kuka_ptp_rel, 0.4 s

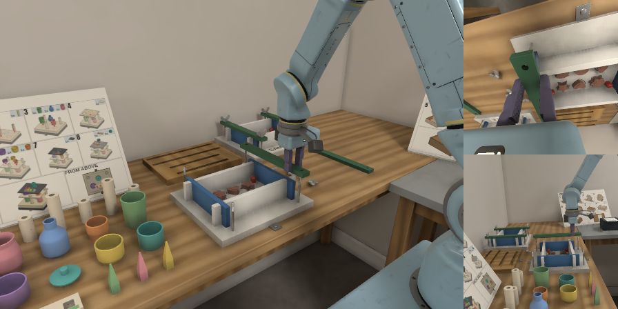R joints -2 25 -4 123 -6 37 -15, 473 -9 912, 0 0 -100, -1 100 0, 25. Torso joints 497. Camera -42 525 1251, 75 -53 -39, -58 -82 -1

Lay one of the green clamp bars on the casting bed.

PTP_REL {A1 0.06, A2 0.62, A3 0.08, A4 0.85, A5 1.07, A6 -3.47, A7 0.80}
GRIP(14.8)
